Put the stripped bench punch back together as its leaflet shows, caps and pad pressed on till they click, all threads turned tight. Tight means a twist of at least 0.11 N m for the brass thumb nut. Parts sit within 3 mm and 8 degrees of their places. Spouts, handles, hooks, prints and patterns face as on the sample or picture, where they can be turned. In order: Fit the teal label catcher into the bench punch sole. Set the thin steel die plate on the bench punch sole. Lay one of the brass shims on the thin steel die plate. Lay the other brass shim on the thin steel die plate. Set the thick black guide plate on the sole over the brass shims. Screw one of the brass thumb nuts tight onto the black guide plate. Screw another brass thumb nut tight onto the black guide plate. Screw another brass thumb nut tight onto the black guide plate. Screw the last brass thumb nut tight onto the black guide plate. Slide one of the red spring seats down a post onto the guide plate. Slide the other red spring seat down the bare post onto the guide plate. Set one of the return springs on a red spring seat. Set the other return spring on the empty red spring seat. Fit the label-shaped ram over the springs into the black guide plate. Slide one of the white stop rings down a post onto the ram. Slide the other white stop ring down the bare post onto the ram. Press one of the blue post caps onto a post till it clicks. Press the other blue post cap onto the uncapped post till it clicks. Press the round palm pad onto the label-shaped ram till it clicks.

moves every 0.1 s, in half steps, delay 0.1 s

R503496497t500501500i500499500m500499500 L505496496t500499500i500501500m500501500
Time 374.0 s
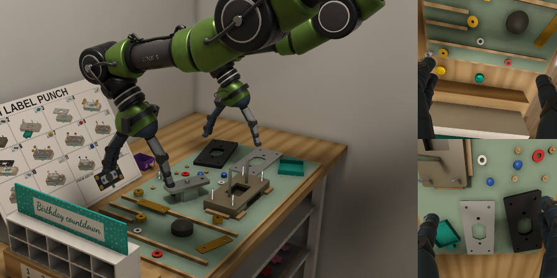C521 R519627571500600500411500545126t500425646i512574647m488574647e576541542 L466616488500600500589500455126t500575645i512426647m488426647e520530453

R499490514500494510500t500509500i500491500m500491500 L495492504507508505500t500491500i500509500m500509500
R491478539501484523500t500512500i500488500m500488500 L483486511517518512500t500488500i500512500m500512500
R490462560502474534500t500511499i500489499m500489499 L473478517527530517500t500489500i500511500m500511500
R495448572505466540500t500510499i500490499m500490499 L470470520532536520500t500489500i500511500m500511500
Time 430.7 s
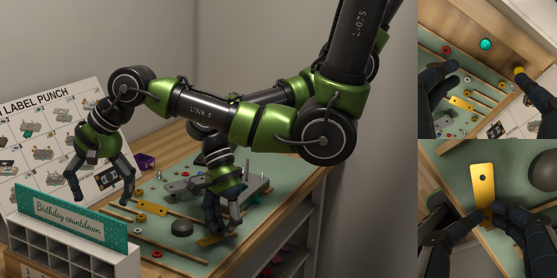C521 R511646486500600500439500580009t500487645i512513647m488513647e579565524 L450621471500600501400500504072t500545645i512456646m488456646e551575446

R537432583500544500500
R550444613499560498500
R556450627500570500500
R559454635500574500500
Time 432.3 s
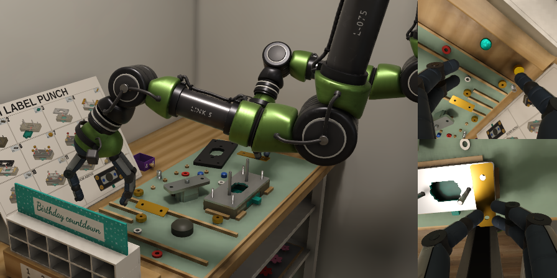C521 R536631550501600499552500585009t500487645i512513647m488513647e626575535 L450621471500600501400500504072t500545645i512456646m488456646e551575446

hold
hold
hold
R502504499502500499500
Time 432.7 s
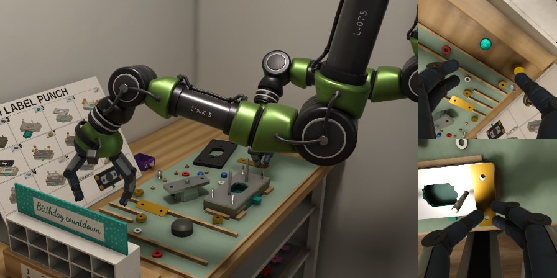C521 R536635550500600500553500585009t500487645i512513647m488513647e626575534 L450621471500600501400500504072t500545645i512456646m488456646e551575446

R502508499503500498500
R502514499
R502516499
R502516499502500499500
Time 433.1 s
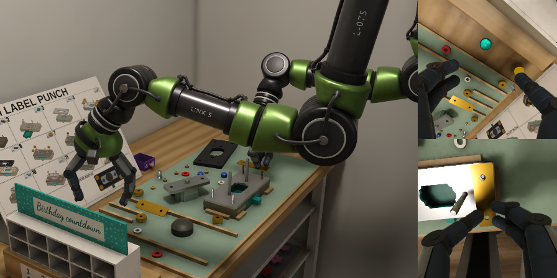C521 R536637550501600501552498585009t500487645i512513647m488513647e626575535 L450621471500600501400500504072t500545645i512456646m488456646e551575446

R502518499
R503524501
R503530501
R502528499
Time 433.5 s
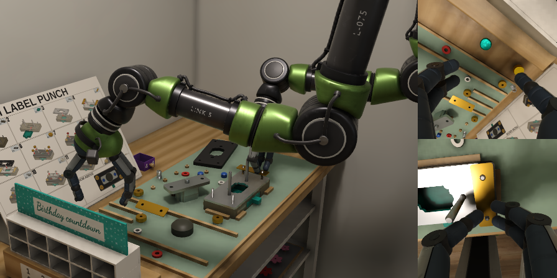C521 R536641550502600502552497585009t500487645i512513647m488513647e626575535 L450621471500600501400500504072t500545645i512456646m488456646e551575446

R502522499
R502512499
hold
hold
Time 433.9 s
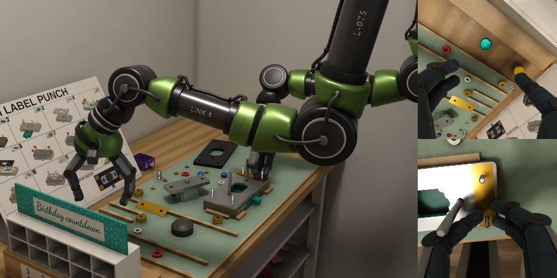C521 R536644550502600502552497585009t500487645i512513647m488513647e625575535 L450621471500600501400500504072t500545645i512456646m488456646e551575446

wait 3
R502500499
hold
hold
Rt500514494i500489495m500488495
Rt500506497i500495497m500495497
Rt500498500i500502499m500502499
Rt500494500i500505499m500505499
R502500499t500493501i500506500m500506500
Rt500494501i500504501m500504501
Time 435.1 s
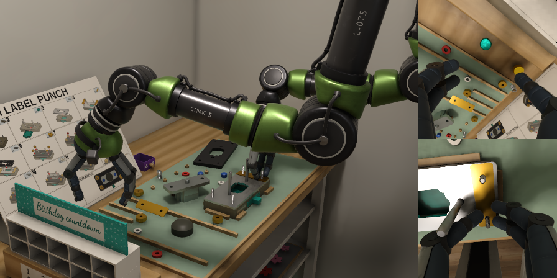C521 R536644549502600502552497585012t500485645i512514646m488514646e625575535 L450621471500600501400500504072t500545645i512456646m488456646e551575446

Rm500501500
hold
hold
Rt500498500
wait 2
Rt500498501
hold
R502498499 L503500501498498501500t500496500i500504500m500504500
R502490499t500499501 L503502510498494501500t500488500i500512500m500512500
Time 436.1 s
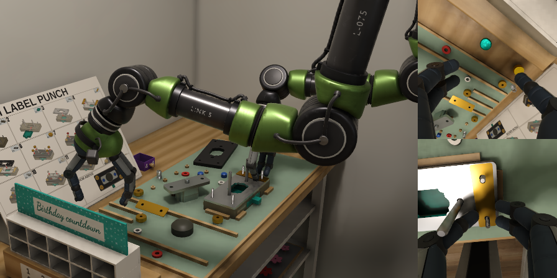C521 R536644549502600502552497585021t500480645i512519647m488518646e625575535 L450621471500600501400500504072t500545645i512456646m488456646e551575446

R502478499 L507506519500488500500t500488500i500512500m500512500
R502460499t500501500 L511510533500480500500t500488500i500512500m500512500
R501446502t500497499i500504499m500505500 L515516544500472500500t500488500i500512500m500512500
R501434502t500489499i500512499m500513500 L520520560500464500500t500488500i500512500m500512500
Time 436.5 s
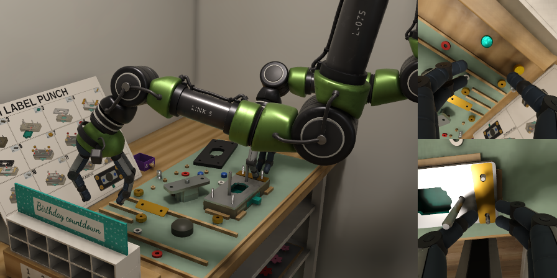C521 R536641549502600502552497585022t500479646i512519647m488518646e626575535 L451622474500600500400500498048t500533646i512468647m488468647e551574447

R500428504500502500500t500481500i500520500m500520501 L523524573500456500500t500488500i500512500m500512500
R497426511500508500500t500476500i500525500m500525500 L527528582500450500500t500496499i500503499m500503499
R494432520500514500500t500475500i500526500m500526500 L529532590500444500500t500485494i500511496m500511496
R483458541501528502500 L530534596501440502500t500497500i500502500m500502500
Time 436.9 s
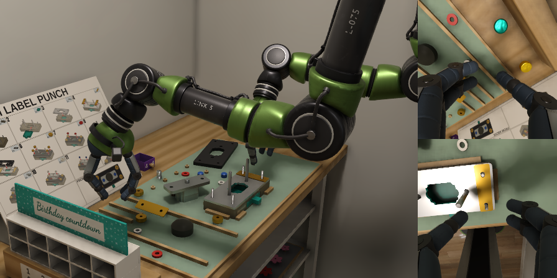C521 R536630550502600502554497584058t500461646i512537647m488537647e626575535 L455626485500600500403500475023t500520645i512480646m488480646e548574450

R472486562499542503500 L531534601501438502500t500488496i500510498m500510498
R465510577499552503500 L531534601501440502500t500504503i500499502m500499502
R460520585499558503500 L529534597500440500500t500495499i500504499m500504499
R460526585501560502500 L527532591500444500500t500506503i500497502m500497502
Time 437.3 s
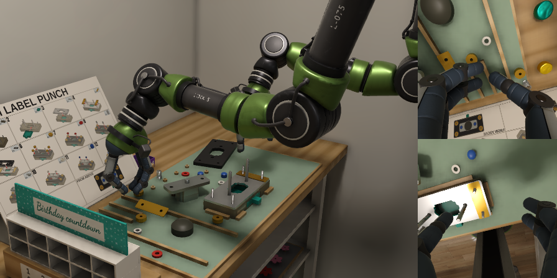C521 R532625559501600501570498571093t500445646i512554647m488554647e622575536 L460632502500600500418500443006t500511643i512487645m488487645e542572459

R460528585501560502500 L526528580500450500500
R460530585501560502500 L522524566500458500500
R461530587501560502500 L520522551502468499500
R461530587501560502500 L513524532502478499500t500501500
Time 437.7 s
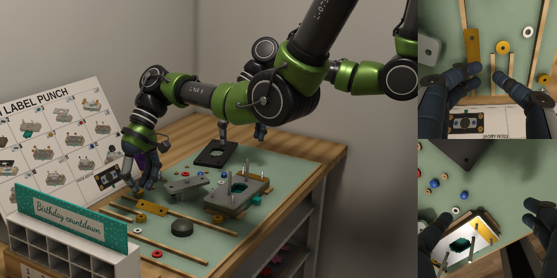C521 R525630574501600501591499542093t500444646i512555647m488555647e616575539 L464638516500600499439499421014t500516646i512485647m488485647e535567470

R460530585501560502500 L508524516
R460528585501560502500 L503518505
R461526582501558502500
R464524576501552502500
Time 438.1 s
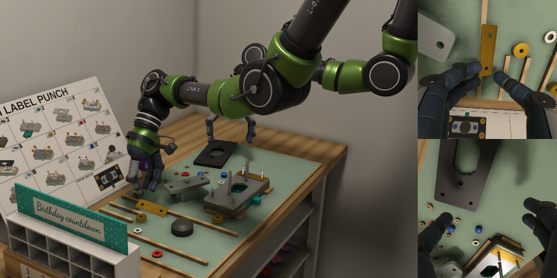C521 R518636589501600500600499508093t500444646i512555647m488555647e608574544 L465642521500600500447500415015t500517646i512484647m488484647e532564475

R469522568501548502500
R473522556501540502500
R479522543501532502500
R486522527501520502500
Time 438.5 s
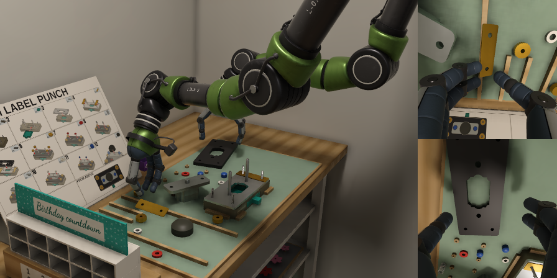C521 R512640601500600499598499479093t500444646i512555647m488555647e600572550 L465642521500600500447500415015t500517646i512484647m488484647e532564475

R494522513
R500516504503504501500
hold
L502498499
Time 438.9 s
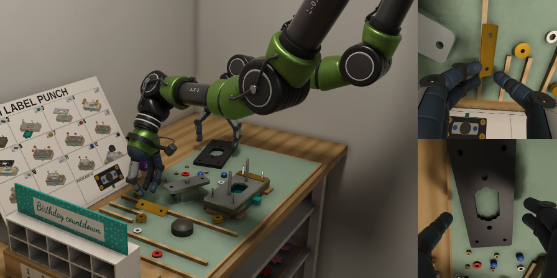C521 R510644605500600500595500470093t500444646i512555647m488555647e598571552 L465642521500600500447500415015t500517646i512484647m488484647e532564475

R501498497500500500500
hold
hold
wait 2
L501498497
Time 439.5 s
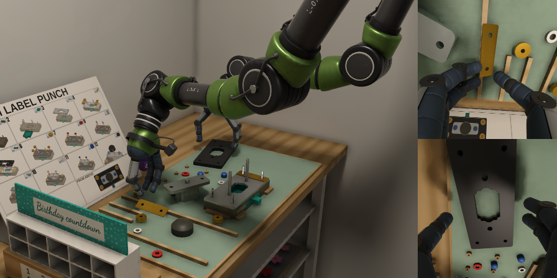C521 R510644605500600500595500470093t500444646i512555647m488555647e597571552 L465642521500600500447500415015t500517646i512484647m488484647e532564475

R501496497
hold
L501500497
hold
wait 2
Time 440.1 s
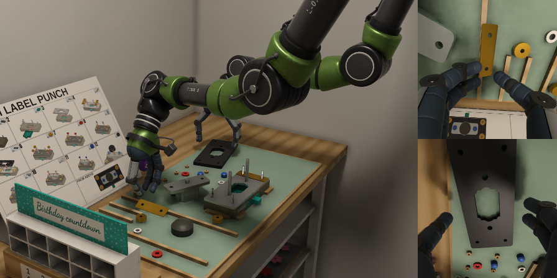C521 R510644605500600500595500470093t500444646i512555647m488555647e597571552 L465642521500600500447500415015t500517646i512484647m488484647e532564475

L501508497506498499500
L498518497511498495500
L497528495510498494500
L498532497509500495500
L499528498
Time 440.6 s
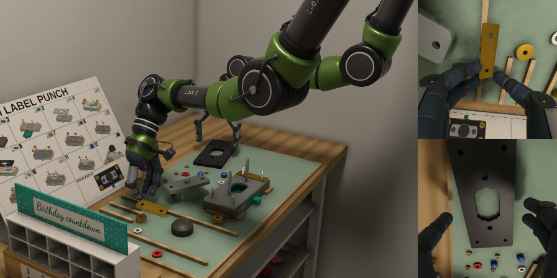C521 R510644605500600500595500470093t500444646i512555647m488555647e598571552 L465645521502600504448505415015t500517646i512484647m488484647e532564474

L502522499
L502514499
L503512498
hold
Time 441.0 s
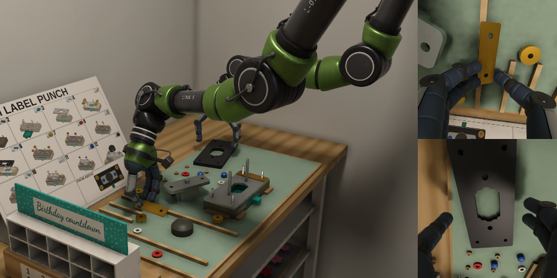C521 R510644605500600500595500470093t500444646i512555647m488555647e598571552 L465649521504600506448507415015t500517646i512484647m488484647e530563475

hold
hold
Lt500496500i500504500m500504500
Lt500495500i500505500m500505500
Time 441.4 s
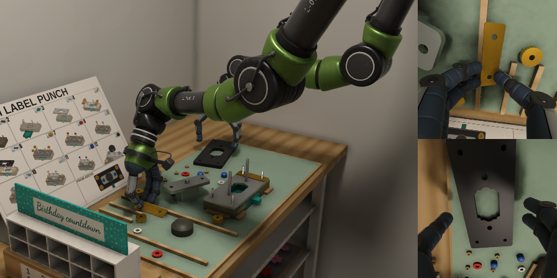C521 R510644605500600500595500470093t500444646i512555647m488555647e597571552 L465650521503600506448507415015t500517646i512485647m488485647e530563475

Lt500495500i500505500m500505500
Lt500495500i500506500m500506500
Lt500495500i500506499m500507499
Lt500495500i500507499m500507499
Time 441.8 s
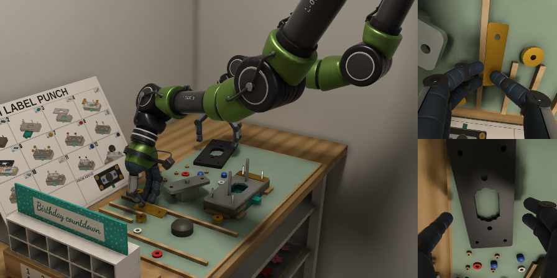C521 R510644605500600500595500470093t500444646i512555647m488555647e597571552 L465650521504600507448507415007t500511646i512487647m488487648e530563475

Lt500496500i500507499m500507499
Lt500497500
Li500508499
Lt500496498i500507497m500503499
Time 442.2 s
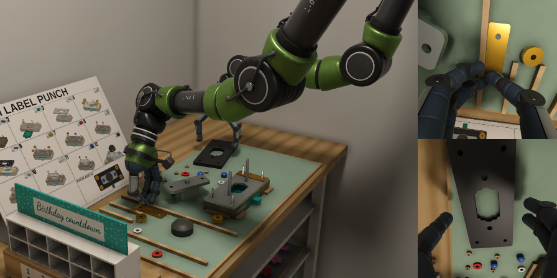C521 R510644605500600500595500470093t500444646i512555647m488555647e597571552 L465650521504600507448508415000t500506646i512488648m488495647e530563475

Lt500491496i500511496m500507497
Lt500486493i500515494m500511495
Lt500489495i500510496m500509496
L501500495498504501500t500495497i500504498m500505497
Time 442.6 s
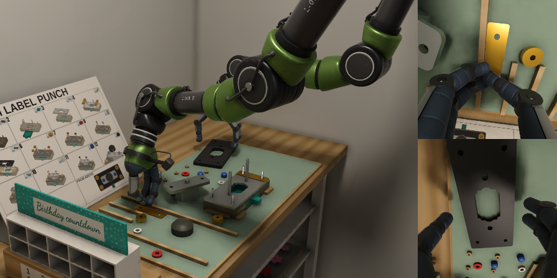C521 R510644605500600500595500470093t500444646i512555647m488555647e597571552 L465650521504600506448507415000t500502644i512495646m488496646e530563475

L502494496499514503500t500515502i500486502m500486501
L504492495499524503500t500535502i500474502m500472502
L504490495499532503500t500539501i500468501m500467501
L504492495499540503500t500529500i500471500m500473500
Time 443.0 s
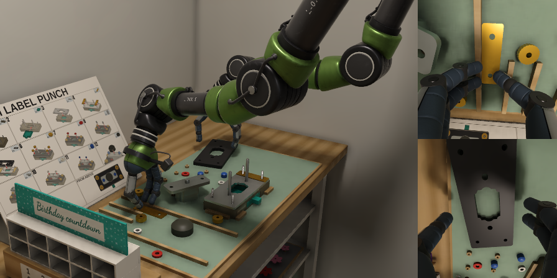C521 R510644605500600500595500470093t500444646i512555647m488555647e597571552 L465650520503600505441506420027t500523646i512479647m488479648e531564474

L502490492500546504500t500522499i500479498m500481498
L504490491500550504500t500510499i500490499m500490499
L505488492500552504500t500503499i500493499
L508488493499552503500
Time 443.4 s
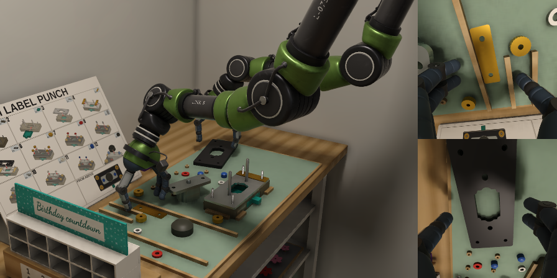C521 R510644605500600500595500470093t500444646i512555647m488555647e597571552 L465648519503600505421505438073t500547645i512456646m488456647e536567470

L506488494499552503500t500499500i500499500
L505488492499552503500i500501501
L503488493500552504500
L504488491500552504500i500501500
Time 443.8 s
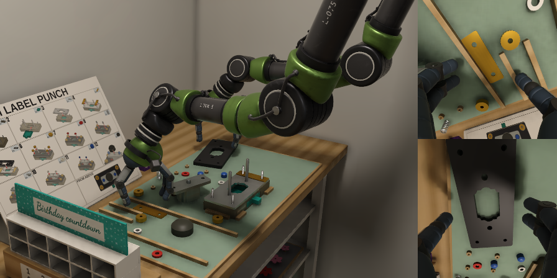C521 R510644605500600500595500470093t500444646i512555647m488555647e597571552 L466646519502600503406503466073t500546645i512454647m488456647e541570464

L504488491499550503500
L505488492499552503500
L505488492499552503500
L506488494499552503500
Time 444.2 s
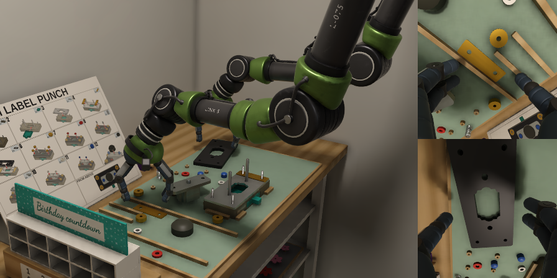C521 R510644605500600500595500470093t500444646i512555647m488555647e597571552 L466645517502600502400502496073t500546645i512455647m488456647e545572460

L505488492499552503500
L505488492499552503500
L505488492499550503500
L503490493498546501500
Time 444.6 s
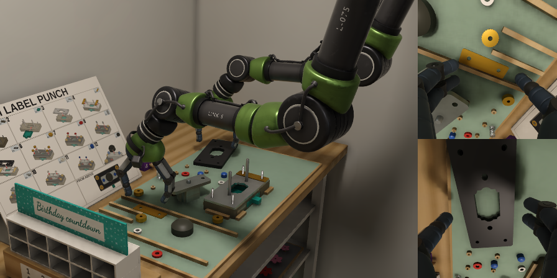C521 R510644605500600500595500470093t500444646i512555647m488555647e597571552 L467643516501600501403500526073t500546645i512455647m488456647e548573456

L503496493498540501500
L504506495498530501500
L502512496498518501500
L501514497
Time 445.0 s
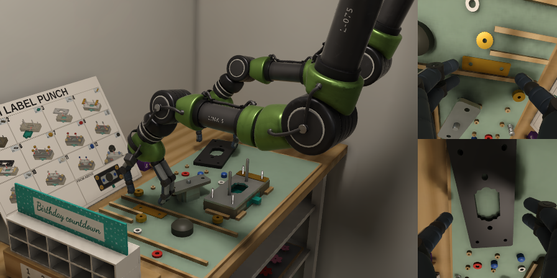C521 R510644605500600500595500470093t500444646i512555647m488555647e597571552 L467643516500600500412500547073t500546645i512455647m488456647e550574453

hold
hold
hold
hold
L503510498502506499500
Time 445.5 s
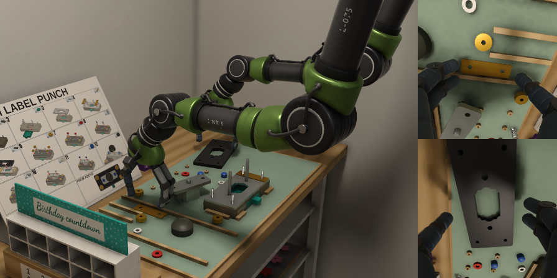C521 R510644605500600500595500470093t500444646i512555647m488555647e597571552 L467644515500600500413500549073t500546645i512455647m488456647e549574454

L504522500502508499500
L504532500502508499500
L504536500500506500500
L502532499
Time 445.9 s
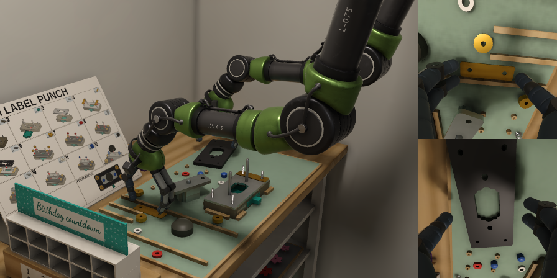C521 R510644605500600500595500470093t500444646i512555647m488555647e597571552 L467648516500600500415500552073t500546645i512455647m488456647e549574454

L503526498
L502516499
hold
hold
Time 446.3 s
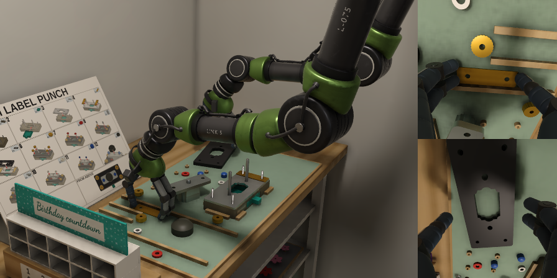C521 R510644605500600500595500470093t500444646i512555647m488555647e597571552 L468652516500600500415500553073t500546645i512455646m488455646e548573454

Lt500495500i500505500m500504500
R500500500 Lm500505500
Lt500494500i500505500
Lt500495500i500505500m500505500
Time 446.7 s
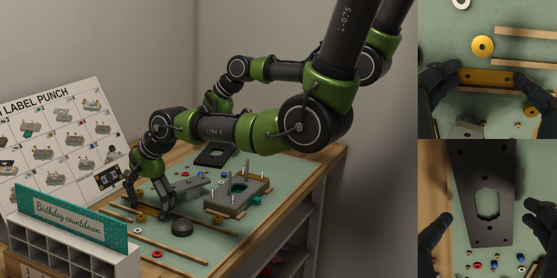C521 R510644605500600500595500470093t500444646i512555647m488555647e597571552 L468652516501600500415501553069t500543645i512456646m488456646e548573455

Lt500495500i500505500m500505500
Lt500495500i500505500m500505500
Lt500500501i500505500m500505500
Li500505500m500500501
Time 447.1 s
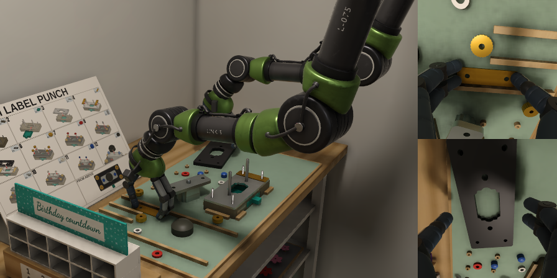C521 R510644605500600500595500470093t500444646i512555647m488555647e597571552 L468652516500600500415500553064t500540645i512460646m488458646e548573455

Li500505500
Li500505500
Li500505500
Li500505500
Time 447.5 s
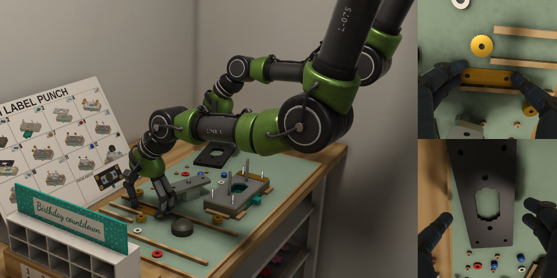C521 R510644605500600500595500470093t500444646i512555647m488555647e597571552 L468652516500600500415500553061t500540646i512466646m488458647e548573454

Li500505500
Li500505500
Li500505500
Li500505500
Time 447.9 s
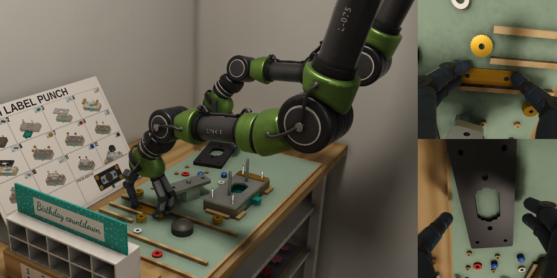C521 R510644605500600500595500470093t500444646i512555647m488555647e597571552 L467652516500600500415500553058t500540646i512471646m488458647e548573455

Li500505500
Li500504500
Li500504500
Li500504500
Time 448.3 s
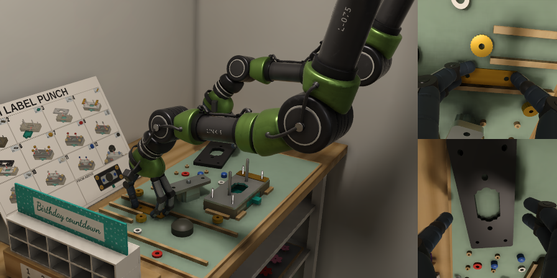C521 R510644605500600500595500470093t500444646i512555647m488555647e597571552 L467652516500600500415500553055t500540646i512477646m488458647e548573455

Li500504500
Li500504500
Li500504500
Li500504500
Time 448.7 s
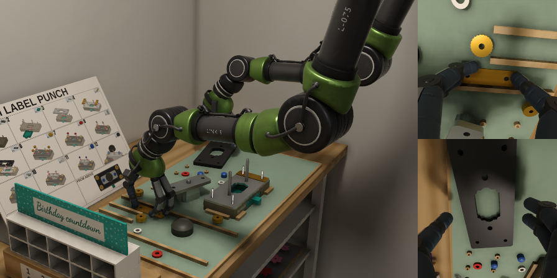C521 R510644605500600500595500470093t500444646i512555647m488555647e597571552 L467652516500600500415500553053t500540646i512481646m488458647e548573455

Li500504500
Li500504500
Li500504500
Li500504500
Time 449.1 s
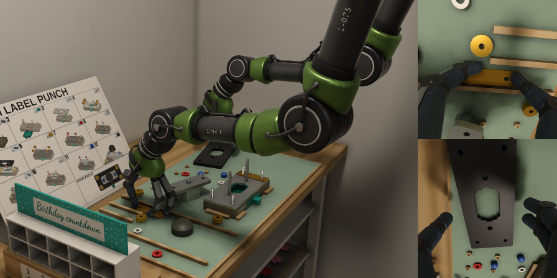C521 R510644605500600500595500470093t500444646i512555647m488555647e597571552 L467652516500600500415500553051t500540646i512486646m488458647e548573455

Li500504500
Li500505500
Li500505500
Li500505500
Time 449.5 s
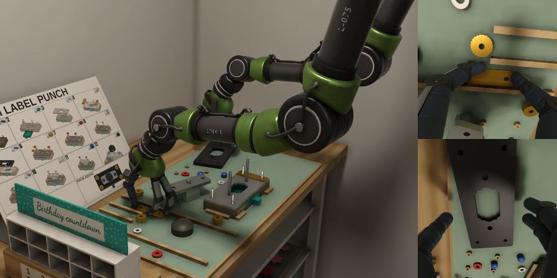C521 R510644605500600500595500470093t500444646i512555647m488555647e597571552 L467652516500600500415500553048t500540646i512491647m488458647e548573455

Lt500499500i500500499m500501500
Lt500493499i500503498m500505500
Lt500487498i500506497m500510500
Lt500483497i500509496m500513499
hold
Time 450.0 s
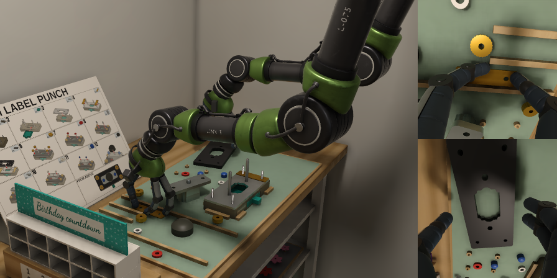C521 R510644605500600500595500470093t500444646i512555647m488555647e597571552 L467652516500600500415500553045t500539645i512496645m488457647e548573455

Li500504498
hold
hold
L504496495
L504490495
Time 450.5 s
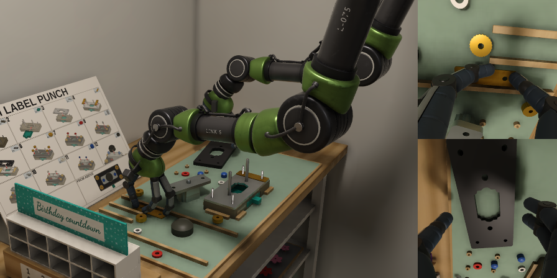C521 R510644605500600500595500470093t500444646i512555647m488555647e597571552 L467652516501600500415500553042t500537645i512500643m488456647e548573455

L502478496501498502500
L502468499
L502464499501494502500
L502464499500490500500
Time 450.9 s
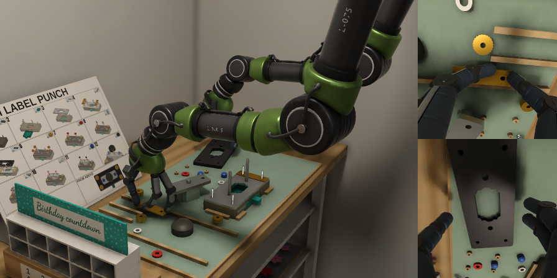C521 R510644605500600500595500470093t500444646i512555647m488555647e597571552 L468649515500600500415500552040t500535645i512502642m488453647e549574454

L506464499
L516462500
L545466501500500500500
L577468503500502500500
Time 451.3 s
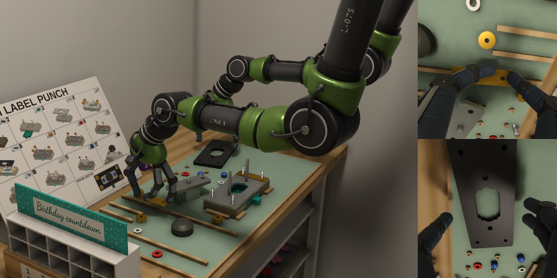C521 R510644605500600500595500470093t500444646i512555647m488555647e597571552 L469643515500600500413500548040t500535645i512502642m488453647e551574453

L611470505500504500500
L630468505500506500500
L641466505
L641466505500506500500
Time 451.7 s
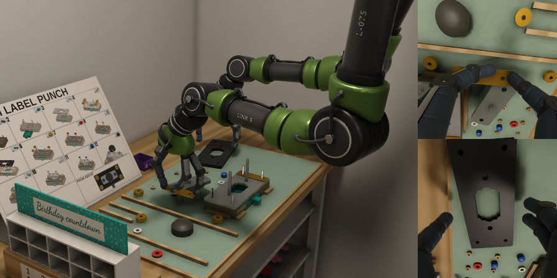C521 R510644605500600500595500470093t500444646i512555647m488555647e597571552 L487637517500600500414499551040t500535645i512502642m488453647e560575446

L625470506
L604478505501504497500
L568496503
L538512500
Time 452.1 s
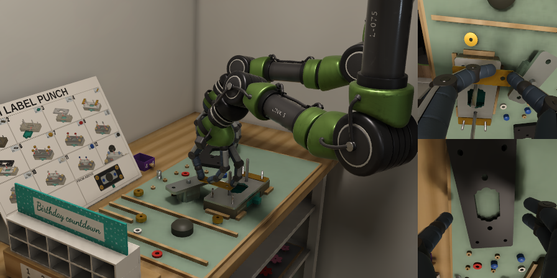C521 R510644605500600500595500470093t500444646i512555647m488555647e597571552 L508633518499600500415499553040t500535645i512502642m488453647e568575435

L513516499
hold
hold
hold
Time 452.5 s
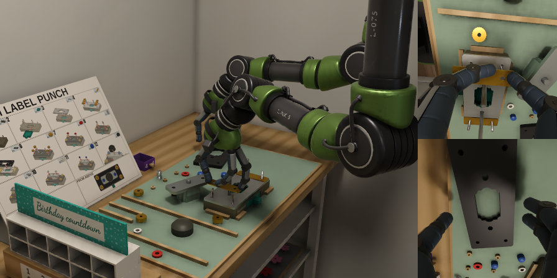C521 R510644605500600500595500470093t500444646i512555647m488555647e597571552 L510635518500600500415500553040t500535645i512502642m488453647e568575433

hold
L500504500
L497508502
L495512503497502499500
L497514502
